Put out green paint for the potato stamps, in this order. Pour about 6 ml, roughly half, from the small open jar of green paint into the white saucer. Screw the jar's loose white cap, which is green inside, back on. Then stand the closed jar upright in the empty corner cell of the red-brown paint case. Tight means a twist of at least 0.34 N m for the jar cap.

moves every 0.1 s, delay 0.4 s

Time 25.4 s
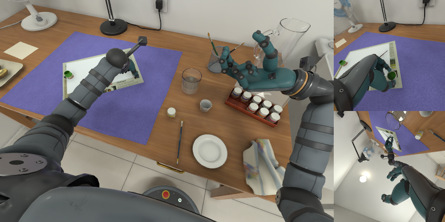C558 R540552323434431530433572519051t515513624i524580625m506580625r490540566l479539560e573600247 L462621374528594520559500419016t515476624i515433625m507456566r490458559l478460553e426591290

R497502498485494509500 L501496498
R497502498485494508500e496501502 L503491496
R497502498485494508500 L505483493
R497502498485494509500 L507475490
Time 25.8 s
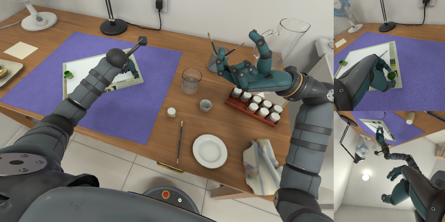C558 R538552323441430540422563496051t515513624i524580625m506580625r490540566l479539560e572601247 L462621374528594520559500419016t515476624i515433625m507456566r490458559l478460553e426591290

R497502498485493509500 L508471488
R497502498485493508500 L509471488500501499500
R497502498485494508500 L509474489500501497500e499493506
R498503498485494508500 L509477489500502495500
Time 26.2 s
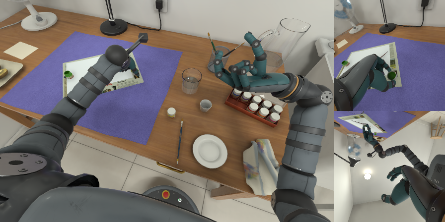C558 R537554323446433551416548475051t515513624i524580625m506580625r490540566l479539560e570602246 L464616372528594520559500419016t515476624i515433625m507456566r490458559l478460553e426590290

R497503498485494508500 L509482489500503492500
R498503498485494508500 L510486489500504490500
R498503498485493508500 L510490489500504489500
R498504498484493508500 L510492489500505487500
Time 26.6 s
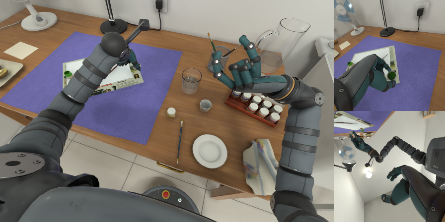C558 R535555323449439561414529457051t515513624i524580625m506580625r490540566l479539560e570602245 L468604368531593520558498419016t515476624i515433625m507456566r490458559l478460553e425587292

R498504498484493508500 L510493489500505486500
R499504498485493508500 L510493490500505486500
R499504498485494508500 L511493490500505486500
R499503498485494507500 L511494489500505486500
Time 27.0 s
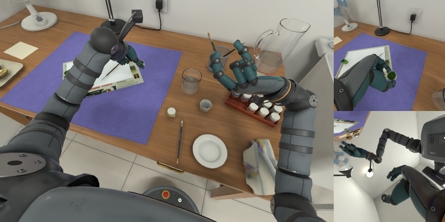C558 R534557323449449569417507444051t515513624i524580625m506580625r490540566l479539560e570603244 L473598363546587518552490415016t515476624i515433625m507456566r490458559l478460553e424588291

R498503498485493507500 L511494489500505486500
R499504498485493508500 L511494490500505486500
R499504499485494508500e497502499 L511494490500506487500
R499504499485493508500e497502499 L511494489500506487500
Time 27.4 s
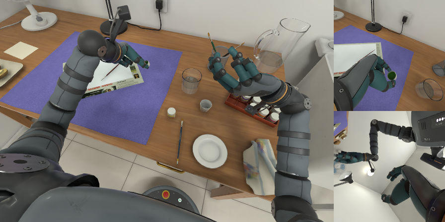C558 R533559323448460575424482438051t515513624i524580625m506580625r490540566l479539560e570603243 L478594359565575513542479412016t515476624i515433625m507456566r490458559l478460553e422591286

R499504498485493508500e499501499 L511494489500505486500
R500504498485493508500 L511494490500505486500
R501504498485493508500 L511494490500505486500
R501505498484494508500 L511495490500505486500
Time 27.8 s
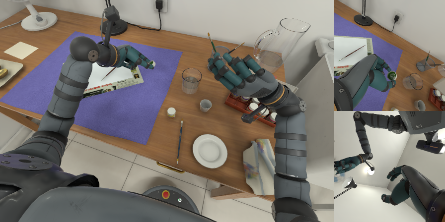C558 R532562323444472578434459437051t515513624i524580625m506580625r490540566l479539560e570604242 L483591354580560507529472409016t515476624i515433625m507456566r490458559l478460553e422595282

R500504498485494508500 L511494490500505486500
R500504498485493508500 L512494489500505486500
R501505499485493508500 L512495489500505487500
R501504498485493508500 L512495490500505487500
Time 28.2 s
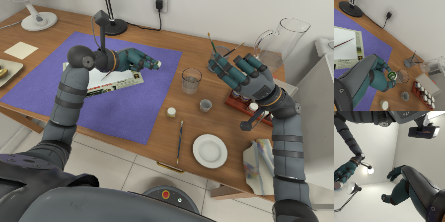C558 R532564323438483577447437443051t515513624i524580625m506580625r490540566l479539560e570604241 L489588350591541500515467407016t515476624i515433625m507456566r490458559l478460553e424599277

R500504498485493508500 L511494490500505486500t502493499i500505499
R501505499485494508500 L512494490500505486500
R502505499485494508500 L512495490500505486500
R501505499485493509500 L512494490500505486500
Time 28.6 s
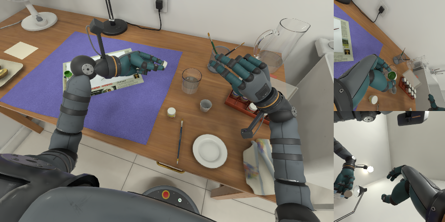C558 R532567323431493572462419456051t515513624i524580625m506580625r490540566l479539560e571605239 L494585346598521493501465406016t515476624i515433625m507456566r490458559l478460553e428603272

R502505499485494509500 L512494490500504487500
R503505499486494509500 L512495490500505487500
R503504499486494509500 L513495489500505487500t499494499
R503505500485494509500 L514495490501504487500
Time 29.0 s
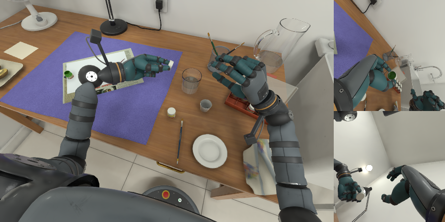C558 R532569322425500566477406474051t515513624i524580625m506580625r490540566l479539560e573605237 L499582341599499485486466407016t516475624i515432625m507456566r490458559l478460553e433607268

R503505500485494509500e499501498 L514496490501504489500
R503505500486494510500 L515496490500503492500e510503496
R502505500486494510500 L516497490500502495500e502501497
R502505500485494509500 L517498490500501497500e501500498
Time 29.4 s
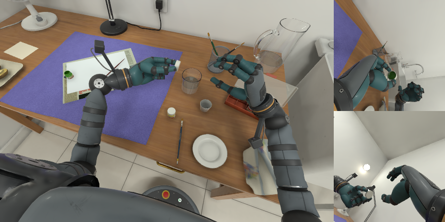C558 R533572322418503558492400494051t515513624i524580625m506580625r490540566l479539560e574605235 L505579337596480478473470408016t516475624i515432625m507456566r490458559l478460553e439610265

R503505499485494509500 L517499491
R503505499487494509500 L516500491e504501499
R502504500489495507500 L513500493e499500501
R501503500492497504500 L509500495e495498503
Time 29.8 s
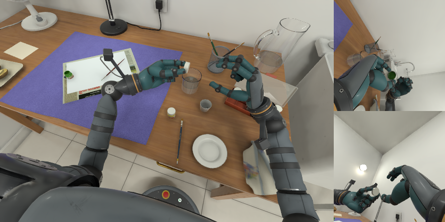C558 R534574323413502549507402517051t515513624i524580625m506580625r490540566l479539560e574605234 L512577333592469474466474410016t515475624i515432625m507456566r490458559l478460553e444612262

R500501499496499502500 L505500497e496498503
hold
hold
L499499499
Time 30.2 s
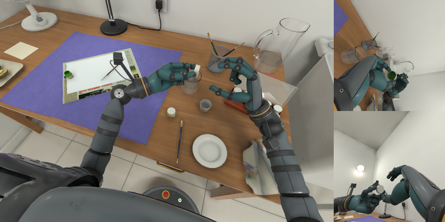C558 R535576323409500541516408536051t515513624i524580625m506580625r490540566l479539560e575605232 L518577330591469474466474410016t515475624i515432625m507456566r490458559l478460553e444612261

hold
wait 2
R499499498
hold
hold
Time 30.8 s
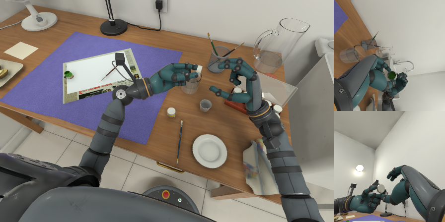C558 R535577322409500541517409538051t515513624i524580625m506580625r490540566l479539560e576605231 L519577330592469475466474410016t515475624i515432625m507456566r490458559l478460553e443612262

hold
R495499501t500501500i500499500m500499500
R490499503t500506500i500497500m500498500r500500499l500500499
R484499506t500503500i500498500r500499500l501500500
R480500508t500502500r499500500l501500500
R481500508t500506499i500497499m500496499r500500499l500500499
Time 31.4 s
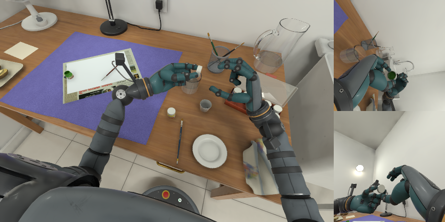C558 R535576322409500541517409538051t515513624i524580625m506580625r490540566l479539560e576605231 L519577330592469475466474410016t515475624i515432625m507456566r490458559l478460553e443612262

R485500506t500504500i500495500m500495500r500501500l499500500
R490499503t500503500m500495500r500500501
R494499501t500502500i500499500m500499500r500500501l501500500
R497500500t500501500i500499500m500499500l501500500
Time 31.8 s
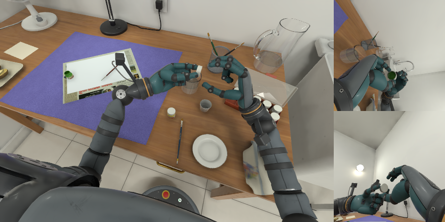C558 R528576325409500541517409538046t515517624i524578626m506578625r490540566l479539559e573605234 L519577330592469475466474410016t515475624i515432625m507456566r490458559l478460553e443612262

Rt500502500i500498500m500498500r500500499
Rt500499500i500499500m500499500r500500499
Rt500504500i500498500m500498500
Rt500501500i500498500r500500501
